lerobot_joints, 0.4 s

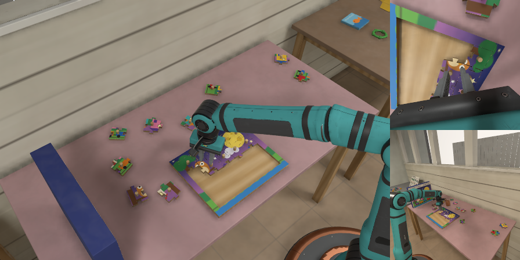R joints -31 6 107 0 67 81, 603 322 65, 0 0 -100, 77 64 0, 25. Camera -29 746 1099, 56 -33 -76, -51 -86 0
{"j1.pos": -30.7, "j2.pos": 6.0, "j3.pos": 107.3, "j4.pos": -0.1, "j5.pos": 66.5, "j6.pos": 81.2, "grip.pos": 23}

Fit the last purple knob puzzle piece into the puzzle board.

{"j1.pos": -38.1, "j2.pos": 14.1, "j3.pos": 96.2, "j4.pos": -0.3, "j5.pos": 69.7, "j6.pos": 84.9, "grip.pos": 23}
